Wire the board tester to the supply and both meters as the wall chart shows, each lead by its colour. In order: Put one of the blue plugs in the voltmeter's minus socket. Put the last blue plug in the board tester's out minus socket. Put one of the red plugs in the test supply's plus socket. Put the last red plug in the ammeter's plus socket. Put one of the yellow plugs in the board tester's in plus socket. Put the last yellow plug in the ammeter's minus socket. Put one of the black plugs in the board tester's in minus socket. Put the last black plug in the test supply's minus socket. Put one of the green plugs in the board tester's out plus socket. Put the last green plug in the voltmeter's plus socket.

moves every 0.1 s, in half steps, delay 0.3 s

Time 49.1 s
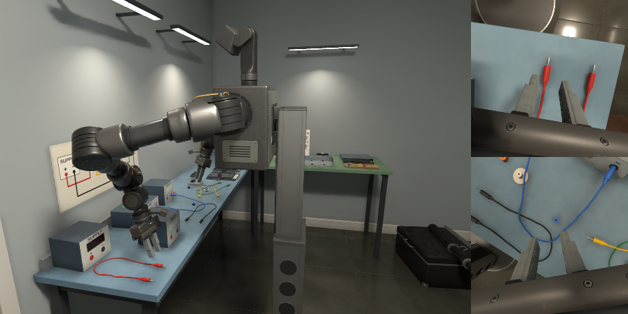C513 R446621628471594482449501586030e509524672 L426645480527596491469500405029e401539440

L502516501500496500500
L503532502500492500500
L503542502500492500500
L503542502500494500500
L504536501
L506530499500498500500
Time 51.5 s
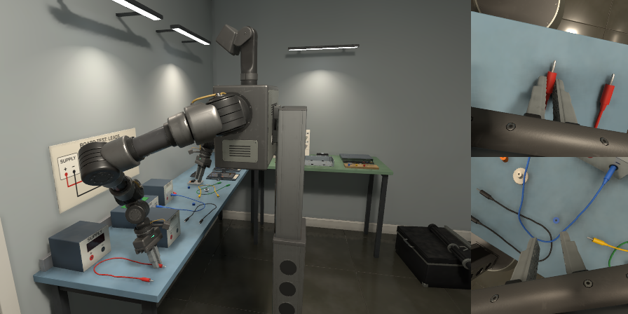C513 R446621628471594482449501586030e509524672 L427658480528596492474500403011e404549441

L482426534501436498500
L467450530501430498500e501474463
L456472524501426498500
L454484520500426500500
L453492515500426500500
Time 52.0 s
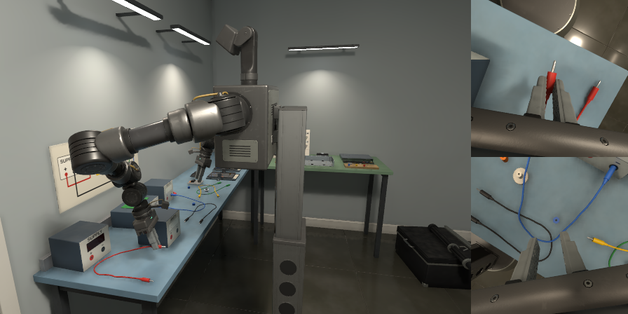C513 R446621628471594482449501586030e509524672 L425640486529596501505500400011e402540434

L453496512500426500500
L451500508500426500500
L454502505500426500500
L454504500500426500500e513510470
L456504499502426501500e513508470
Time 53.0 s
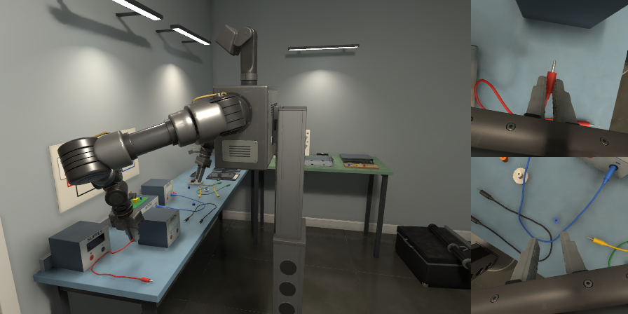C513 R446621628471594482449501586030e509524672 L402637490506596529598499482011e409543416

L472506481499428502500
L474504478500426500500e507508490
L478504476500426500500e505506494
L481506473500426500500e504508498
L482508471500428500500e503512502
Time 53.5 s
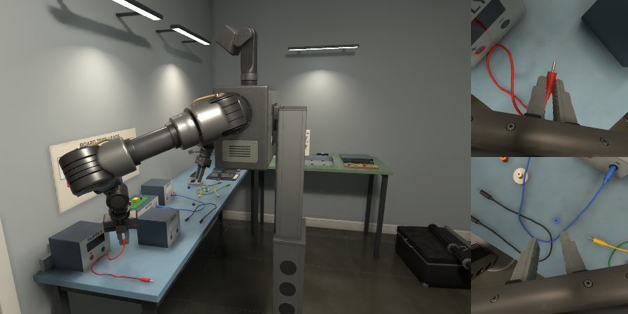C513 R446621628471594482449501586030e509524672 L394638486487596526590500544011e412547412

L480514474500432500500e503518510
L476522482499438502500e498520519
L469536491499450502500e496524528
L467546500500462500500
L471544505500478500500
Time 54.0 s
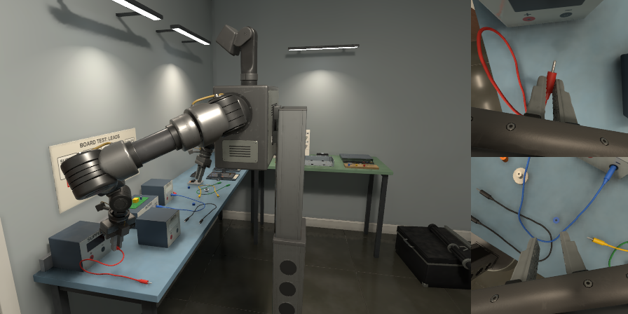C513 R446621628471594482449501586030e509524672 L389640480475596516553500585011e413550412

L477534507500488500500
L488520506
hold
hold
L500498500
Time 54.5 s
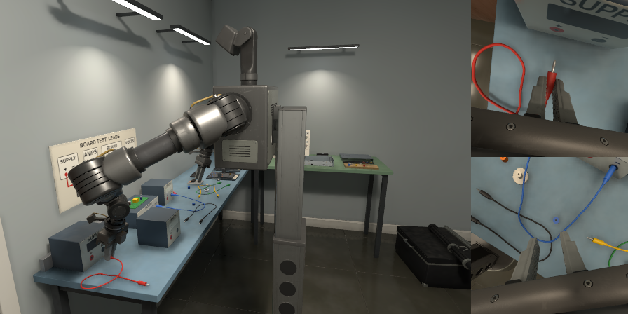C513 R446621628471594482449501586030e509524672 L382650480472596507526500596011e412556419

hold
L496500499
L487502500
L479502501
L474502500500502500500
L473502502
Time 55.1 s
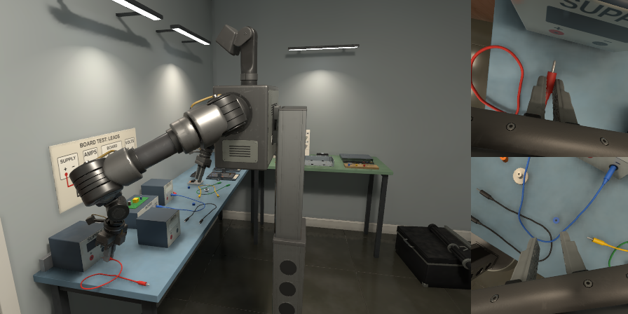C513 R446621628471594482449501586030e509524672 L381651480472596507526500597011e412556420

L473500502
L475500503
L479500504
L481500505
L485500506
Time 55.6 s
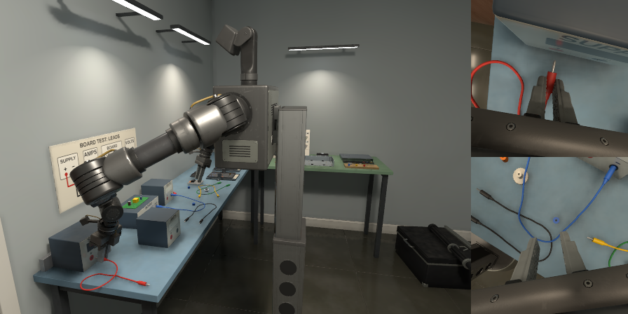C513 R446621628471594482449501586030e509524672 L375651481472596508527500596011e411556422

L489500504
L493498502502500501500
hold
hold
L490498503
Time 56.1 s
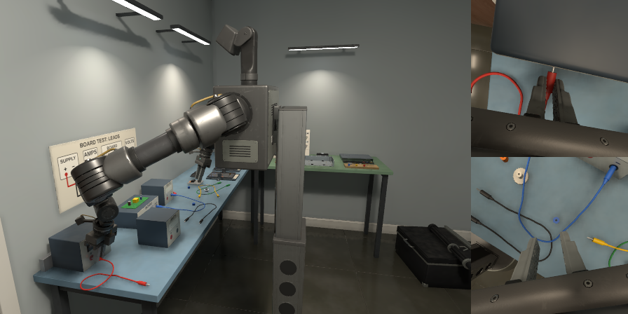C513 R446621628471594482449501586030e509524672 L371651481472596507527500596011e410556424

L484498505
L480498507
L480498507e493492512
L477498507
L471498508
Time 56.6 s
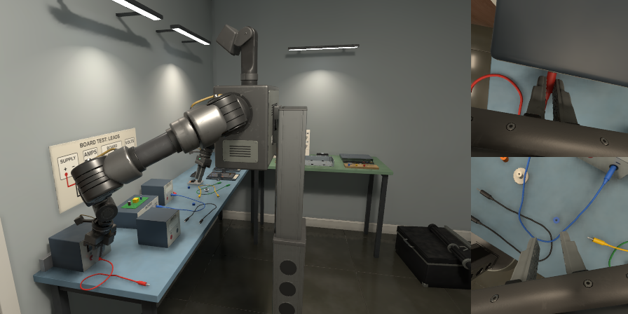C513 R446621628471594482449501586030e509524672 L370651482473596508527500596011e410556425

L471498508
L475498506
hold
L474498508
R496502502
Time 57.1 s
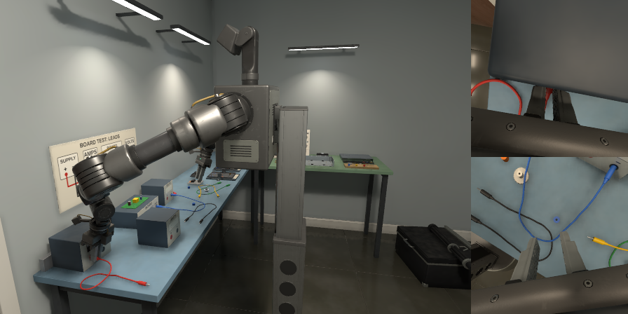C513 R446621628471594482449501586030e509524672 L369651482474596507527500596011e409555427

hold
hold
L484498505
L490498503
R494502501 L496498499
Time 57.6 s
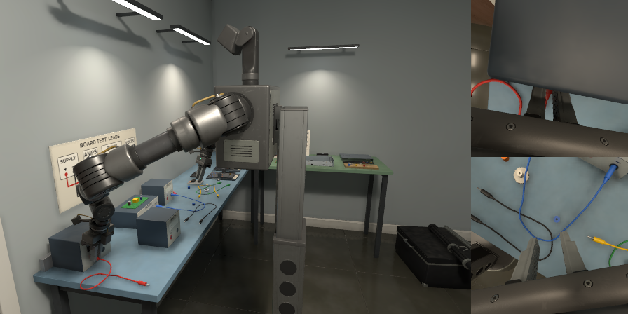C513 R447621628471594482449501586030e509524672 L369651482474596507527500596011e409555428

L498498499502500504519
hold
hold
L500498500
hold
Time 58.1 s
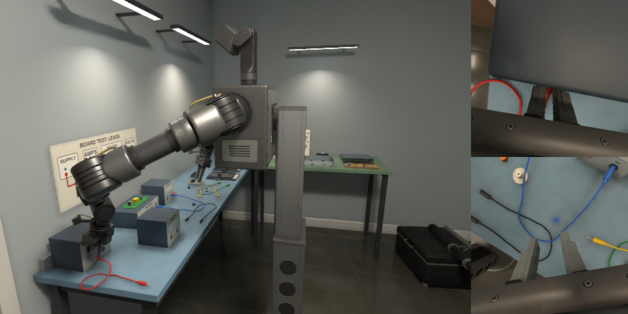C513 R446621628471594482449501586030e509524672 L369651482473596508527500596011e409555426

hold
hold
hold
L503496500
L516476495500508500500
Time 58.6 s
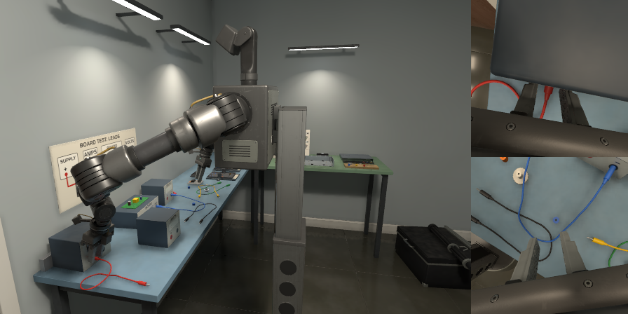C513 R446621628471594482449501586030e509524672 L368651482472596508527500596030e409555426

L530456490500518500500
L544450486500538500500
L552458485500556500500
L552474485500566500500e513470444
L547484485500570500500e513472450
L544494486501572498500e513476457
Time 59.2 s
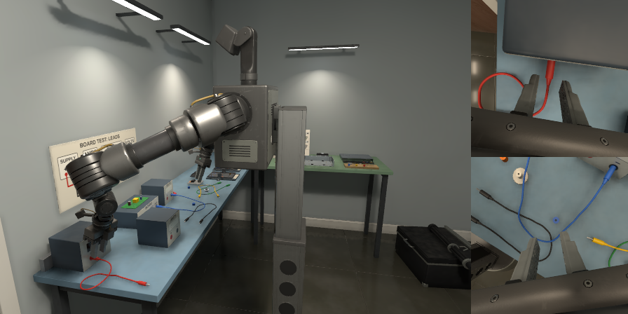C513 R446621628471594482449501586030e509524672 L374644481473596511539500592030e410551419

L539498485501572498500
L541502483500572500500
L539502482500572500500
L537504481502572501500
L535504481503572500500
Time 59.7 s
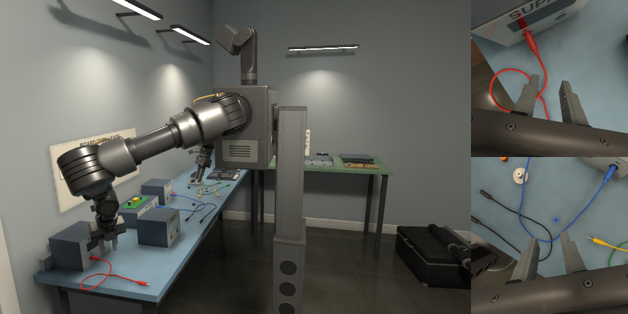C513 R446621628471594482449501586030e509524672 L385640477484596525584500554030e413545407

L536506482501572498500e496484499
L536504480500572500500e491482505
L536504480500572500500
L537504478500572500500
L536506480500572500500
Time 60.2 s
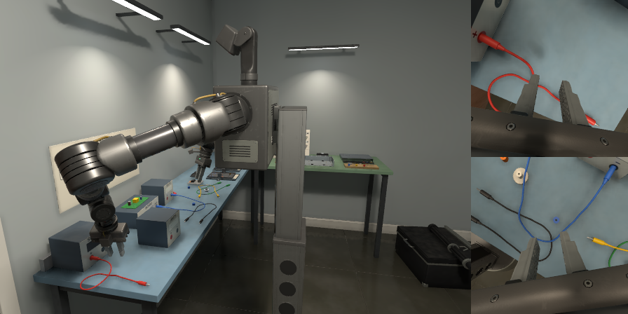C513 R446621628471594482449501586030e509524672 L395641472502595530600500496030e415542403

L536506477500572500500
L536506477501572498500
L536504477501572498500e482484527
L534504476500572500500
L533504477500572500500
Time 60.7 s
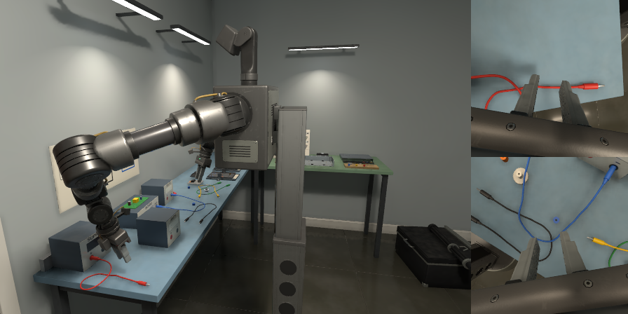C513 R446621628471594482449501586030e509524672 L404643467519595524579500438030e412539406

L533504477498570499500
L533504477498570499500
L528504476500566500500
L526504477500560500500
L522504481500550500500
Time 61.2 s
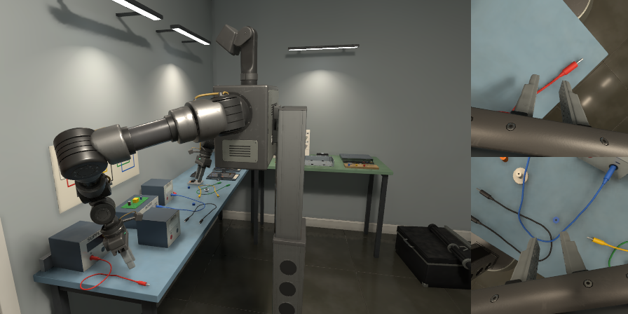C513 R446621628471594482449501586030e509524672 L413644461531595507522500403030e407536414

L519504485498542499500e497506510
L513502490500532500500e500510507
L510502493500524500500
L505500496500512500500
hold
